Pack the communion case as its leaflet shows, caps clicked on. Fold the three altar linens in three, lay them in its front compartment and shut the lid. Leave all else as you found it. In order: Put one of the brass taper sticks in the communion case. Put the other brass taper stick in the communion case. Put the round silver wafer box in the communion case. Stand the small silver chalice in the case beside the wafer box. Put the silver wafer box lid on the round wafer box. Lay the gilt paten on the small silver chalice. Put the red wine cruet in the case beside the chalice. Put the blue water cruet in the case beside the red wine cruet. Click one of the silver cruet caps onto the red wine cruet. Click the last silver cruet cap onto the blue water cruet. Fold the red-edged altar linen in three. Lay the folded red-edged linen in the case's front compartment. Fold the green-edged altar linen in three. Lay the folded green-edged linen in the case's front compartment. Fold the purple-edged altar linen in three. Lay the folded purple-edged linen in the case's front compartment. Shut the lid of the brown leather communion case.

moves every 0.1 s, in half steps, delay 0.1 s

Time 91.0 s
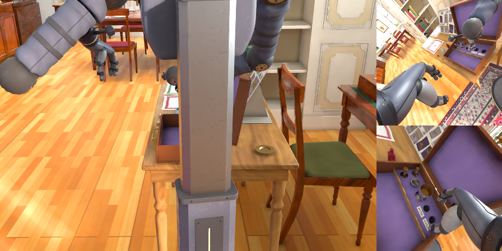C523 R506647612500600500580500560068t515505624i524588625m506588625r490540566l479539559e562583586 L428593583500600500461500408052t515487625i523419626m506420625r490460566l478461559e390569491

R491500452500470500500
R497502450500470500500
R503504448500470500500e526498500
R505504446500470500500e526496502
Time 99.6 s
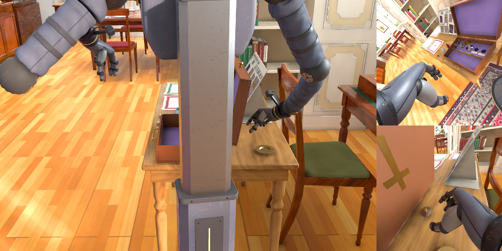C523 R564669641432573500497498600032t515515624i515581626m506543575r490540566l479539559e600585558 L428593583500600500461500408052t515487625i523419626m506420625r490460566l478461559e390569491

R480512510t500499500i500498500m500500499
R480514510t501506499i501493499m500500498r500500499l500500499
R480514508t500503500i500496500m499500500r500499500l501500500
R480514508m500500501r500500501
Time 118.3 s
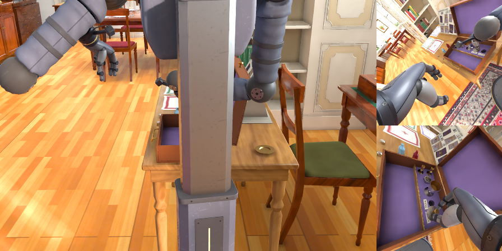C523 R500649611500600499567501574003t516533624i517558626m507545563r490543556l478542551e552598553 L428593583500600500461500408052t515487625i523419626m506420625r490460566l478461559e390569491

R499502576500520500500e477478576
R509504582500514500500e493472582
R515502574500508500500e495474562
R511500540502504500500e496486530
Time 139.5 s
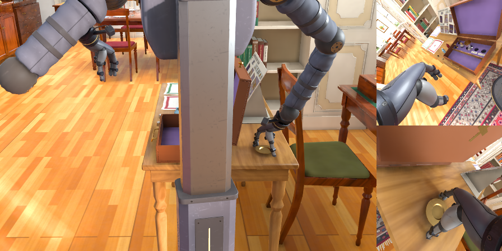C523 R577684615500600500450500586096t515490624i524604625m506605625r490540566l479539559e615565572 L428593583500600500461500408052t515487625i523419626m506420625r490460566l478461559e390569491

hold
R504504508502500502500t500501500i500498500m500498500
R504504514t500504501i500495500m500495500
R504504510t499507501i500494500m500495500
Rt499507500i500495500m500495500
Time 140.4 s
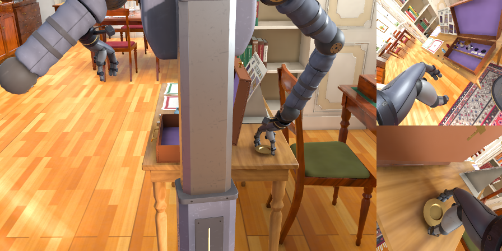C523 R578684617499600501450499587078t515500624i523592625m506594625r490540566l479539559e615566572 L428593583500600500461500408052t515487625i523419626m506420625r490460566l478461559e390569491

Rt501500500i500499500m500495500
Rt500499500m500495500
Rm500495500
Rt500502500i500499500m501500500
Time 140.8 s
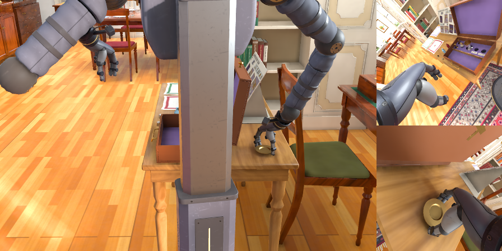C523 R578684617499600501450499587076t515498624i523591625m506589625r490540566l479539559e615566572 L428593583500600500461500408052t515487625i523419626m506420625r490460566l478461559e390569491

Rt500510501i500495501m500498500l500500499
Rt501517501i500492501m500495500r500500497l501500497
Rt501521500i499490500m500491499
Rt501519500r500500497l501501497
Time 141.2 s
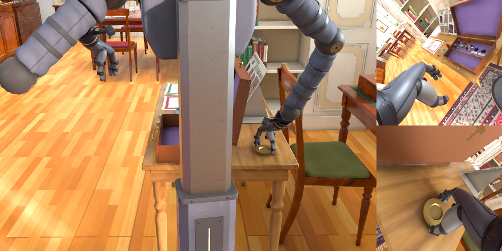C523 R578684617499600501450499587073t515502624i524590626m506589625r490540563l479539557e615566571 L428593583500600500461500408052t515487625i523419626m506420625r490460566l478461559e390569491

Ri499489500m500491499r500500497l501501498
Rl500500498
Rr500500497l500500498
hold
Rr500501497l500501498
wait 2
R502502500r500501499l500501499
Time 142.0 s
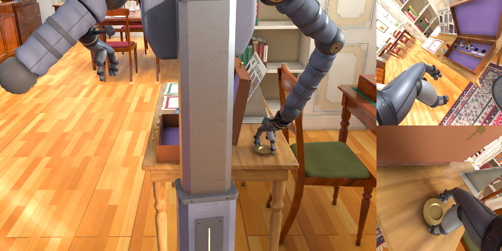C523 R578684617499600501450499587073t515502624i524590625m506589625r490541558l479541552e615566572 L428593583500600500461500408052t515487625i523419626m506420625r490460566l478461559e390569491

R502500500
R502496502
R502492502t502518500r499501499l500501499
R502488500
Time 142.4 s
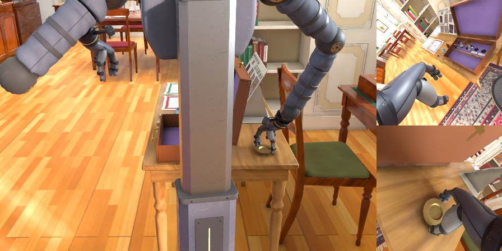C523 R578683617499600501450499587073t515502624i524590625m506589625r490541557l478541552e616564572 L428593583500600500461500408052t515487625i523419626m506420625r490460566l478461559e390569491

R502486500
R500484502
R502484502
R500488500
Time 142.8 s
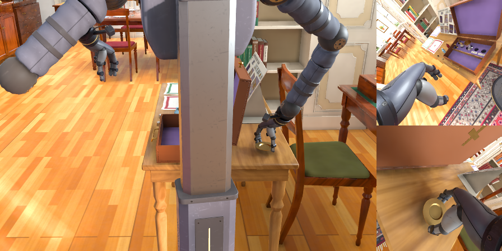C523 R578679617499600501450499587073t516502624i524590625m506589625r490542556l478542551e618561572 L428593583500600500461500408052t515487625i523419626m506420625r490460566l478461559e390569491

R500492500
R502494500
hold
R500500500
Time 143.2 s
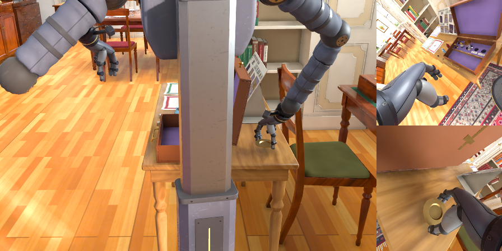C523 R578676617500600501450499587073t516502624i524590625m506589625r490542556l478542551e619560572 L428593583500600500461500408052t515487625i523419626m506420625r490460566l478461559e390569491

hold
hold
hold
R502500498t500518500r500501499
R502494494
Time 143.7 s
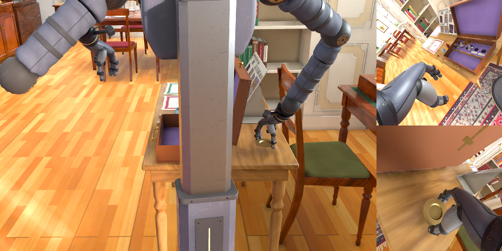C523 R578676617499600501450499586073t516502624i524590625m506589625r490542556l478542551e620559572 L428593583500600500461500408052t515487625i523419626m506420625r490460566l478461559e390569491

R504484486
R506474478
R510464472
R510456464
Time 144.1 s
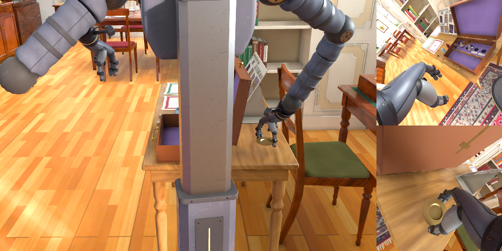C523 R579671613499600501450499587073t515502624i524590625m506589625r490543556l478542551e624553571 L428593583500600500461500408052t515487625i523419626m506420625r490460566l478461559e390569491

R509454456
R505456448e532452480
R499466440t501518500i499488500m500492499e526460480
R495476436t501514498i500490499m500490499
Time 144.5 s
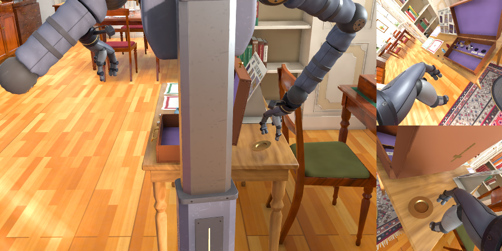C523 R580661603500600501450499587048t516517625i523580626m506581624r490543556l478542551e631544566 L428593583500600500461500408052t515487625i523419626m506420625r490460566l478461559e390569491

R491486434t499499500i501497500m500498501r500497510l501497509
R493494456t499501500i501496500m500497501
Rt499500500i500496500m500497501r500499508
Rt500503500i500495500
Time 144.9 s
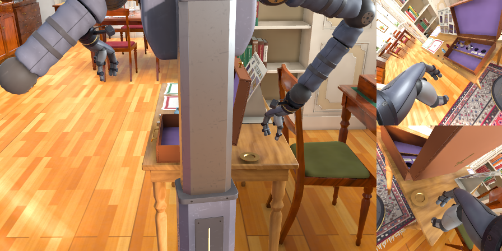C523 R579657591500600501450499587038t515521624i524574625m506576625r490540565l479539559e632543563 L428593583500600500461500408052t515487625i523419626m506420625r490460566l478461559e390569491

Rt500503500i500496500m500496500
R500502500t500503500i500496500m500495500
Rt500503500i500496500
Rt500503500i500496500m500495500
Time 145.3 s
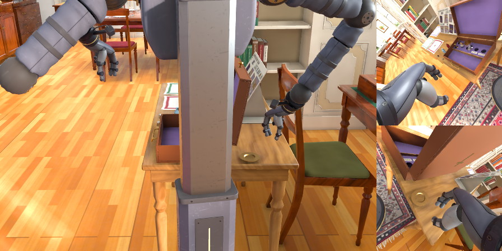C523 R579657592499600501450499587028t515525624i524568625m506569625r490540566l479539560e633543563 L428593583500600500461500408052t515487625i523419626m506420625r490460566l478461559e390569491

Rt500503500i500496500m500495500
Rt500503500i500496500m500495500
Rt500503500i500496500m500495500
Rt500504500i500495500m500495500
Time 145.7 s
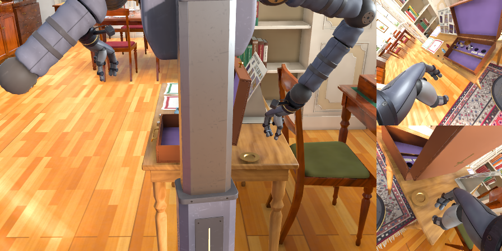C523 R579657592499600501450499587019t515529624i524563625m506563625r490540566l479539560e633543563 L428593583500600500461500408052t515487625i523419626m506420625r490460566l478461559e390569491

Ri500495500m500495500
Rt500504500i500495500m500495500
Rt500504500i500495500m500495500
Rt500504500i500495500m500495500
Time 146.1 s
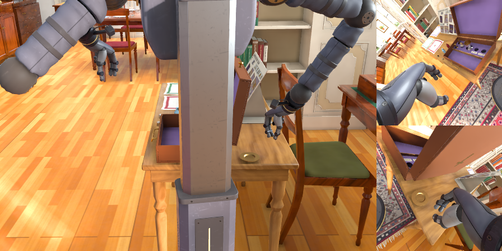C523 R579657591499600501450499587009t515533624i524557625m506557625r490540566l479539560e633543563 L428593583500600500461500408052t515487625i523419626m506420625r490460566l478461559e390569491

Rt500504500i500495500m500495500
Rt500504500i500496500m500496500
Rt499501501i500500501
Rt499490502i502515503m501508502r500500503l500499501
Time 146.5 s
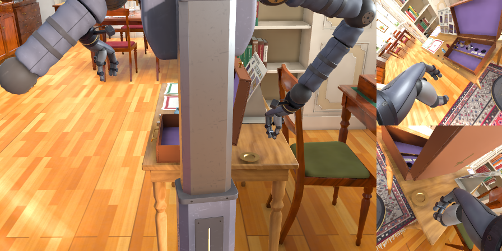C523 R579657592499600501450499587000t516538624i524552626m506551625r490540566l479539560e633543563 L428593583500600500461500408052t515487625i523419626m506420625r490460566l478461559e390569491

Rt499473503i502529503m501523504r499502527l502497513
Rt501464501i499540500m499542503r497528551l499509537
Rt501464497i497540496m497540499r497556549l493542546
Rt500474495m497525497r499555526l491562528
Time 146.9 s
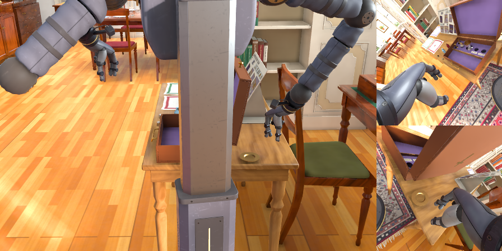C523 R579657592499600501450499587062t515507627i524585629m506584630r488554609l479541589e633543563 L428593583500600500461500408052t515487625i523419626m506420625r490460566l478461559e390569491

Ri497514496m499511497r500534504l492551504
Rt500494498m500508498r501515498l499524494
Rr500510498l502509496
Rl501506496
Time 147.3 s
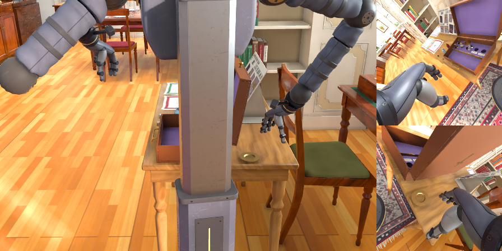C523 R579657592499600501450499587096t515488623i521604625m504604626r488602622l471599605e633543563 L428593583500600500461500408052t515487625i523419626m506420625r490460566l478461559e390569491

Rr500503500
hold
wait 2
R498504500500502500500t500502501i501500500m500498500r500498500l500502499
R494506502500504500500
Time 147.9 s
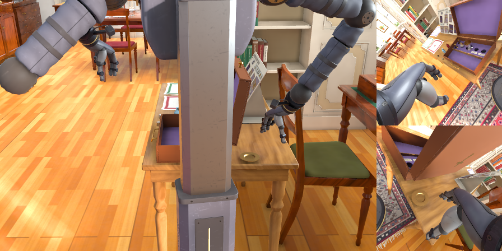C523 R579658592499600501450499587096t515488623i521604625m504606626r488606622l472601604e632543563 L428593583500600500461500408052t515487625i523419626m506420625r490460566l478461559e390569491

R488510504500506500500
R484514508500510500500
R478518508500514500500
R474520510500516500500
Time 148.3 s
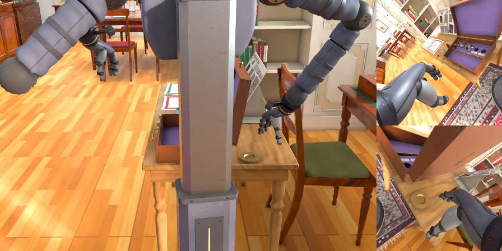C523 R575660593499600501457499590096t515490624i522602625m504604626r488605622l472603603e630547565 L428593583500600500461500408052t515487625i523419626m506420625r490460566l478461559e390569491

R470522512500518500500
R466524514500520498500
R464524514500522498500
R464524514500522500500
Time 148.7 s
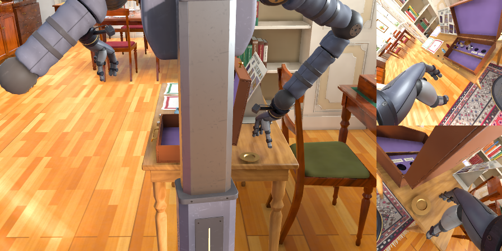C523 R568665596500600500471500596096t515490624i522602625m504604626r488605622l472603603e624555569 L428593583500600500461500408052t515487625i523419626m506420625r490460566l478461559e390569491

R466526512500520500500
R468528512502518500500e468532518
R474534510502514500500
R478538506500508500500
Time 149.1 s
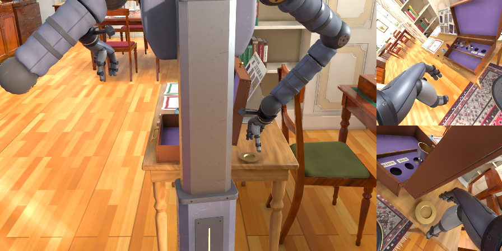C523 R561671599500600501484499599096t515490624i522602625m504604626r488605622l472603603e617563572 L428593583500600500461500408052t515487625i523419626m506420625r490460566l478461559e390569491

R484538502
R490532502
R494524500
R498514500
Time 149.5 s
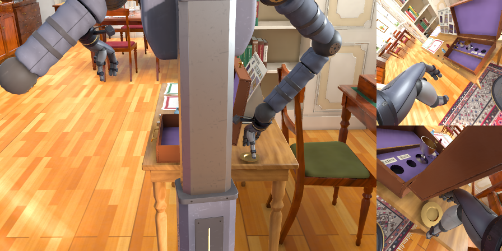C523 R559677599500600501486499599096t515490624i522602625m504604626r488605622l472603603e613568572 L428593583500600500461500408052t515487625i523419626m506420625r490460566l478461559e390569491

R498508500
hold
R500502500
hold
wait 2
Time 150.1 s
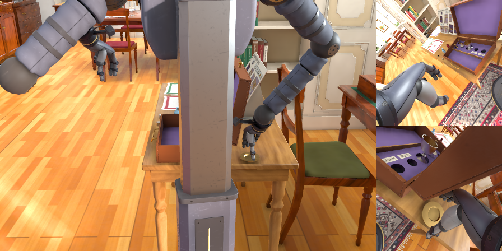C523 R558678599500600501486499599096t515490624i521602625m504604626r488605622l472603603e612568572 L428593583500600500461500408052t515487625i523419626m506420625r490460566l478461559e390569491

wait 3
R500502500
hold
hold
Rt500501501i499501500r500496500l500497502
R500504500t500506502i499499501m500499500
R500508500t500503501m500497500r500498500l500498501
R498512500t500505501m500499500r500499500
R500514500t500510502i500497501m500498500
R500516500t500499500i500503499m499500500
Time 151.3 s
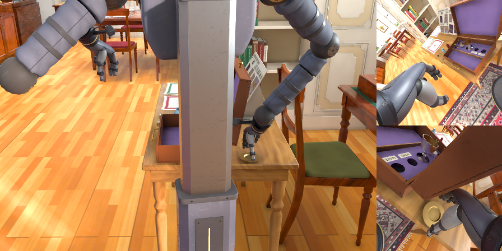C523 R558679599500600501486499599090t515496625i521600626m504602626r488601622l472600604e611569572 L428593583500600500461500408052t515487625i523419626m506420625r490460566l478461559e390569491

R500516500t500503501i501500500m500497500
R500516500t500494498i500502499m500499500
R500514500t500501500
R500512500t500507501i500499500m500498500
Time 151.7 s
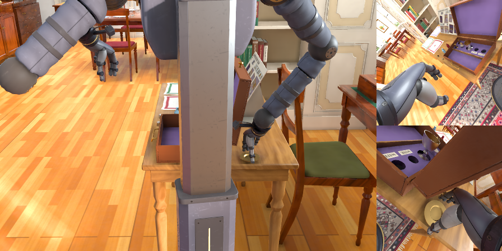C523 R558682599500600501486499599088t515496625i521598627m504600625r488601622l472600604e610571572 L428593583500600500461500408052t515487625i523419626m506420625r490460566l478461559e390569491

Rt500516502i500497501m500496500
R500506498
Rt500505500r500496500l500497502
Rt500497499i500500499r500495500l500496502
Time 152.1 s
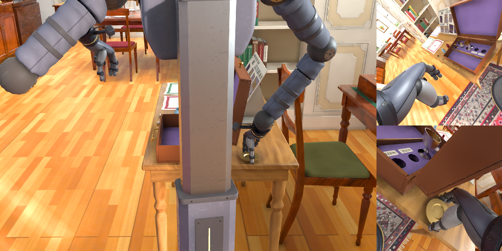C523 R558683599500600501486499599075t515506627i521596627m504597625r488601622l472600604e609572571 L428593583500600500461500408052t515487625i523419626m506420625r490460566l478461559e390569491

Rt501495499i500501500m500501500
Rt500495499r500497500l500498501
Rt500499500m500499500
Rt500505500i500497500m500498500
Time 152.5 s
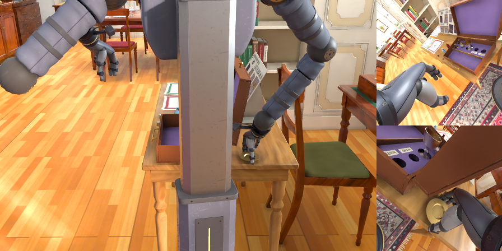C523 R558683599500600501486499599081t515502626i521598627m504598625r488595622l473595607e609572571 L428593583500600500461500408052t515487625i523419626m506420625r490460566l478461559e390569491

Rt500509500i500496500m500497500
Ri500497500
Rt500507500i500498499m500498500r500499500l500499500
Ri500498499m500498500r500498500
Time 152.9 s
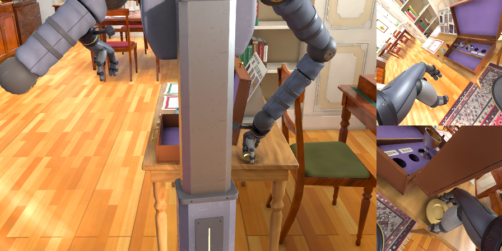C523 R558683599500600501486499599075t515505625i521594627m504595625r488595622l472595607e609572571 L428593583500600500461500408052t515487625i523419626m506420625r490460566l478461559e390569491

Rt501507500i500498499
Ri500498499
Rt501508500i500498499l500500501
Ri500498499m500498500r500499500l500499501
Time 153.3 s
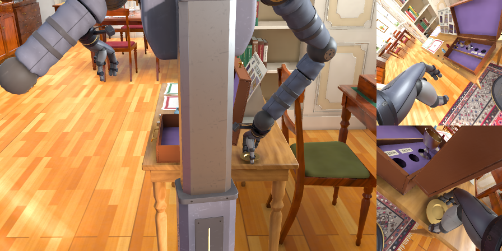C523 R558683599500600501486499599074t515505625i521593628m504595625r488593622l472594607e609572571 L428593583500600500461500408052t515487625i523419626m506420625r490460566l478461559e390569491

Ri500497499
hold
Rt500508500
Rt500509500i500496500m500496500r500498500l500499501
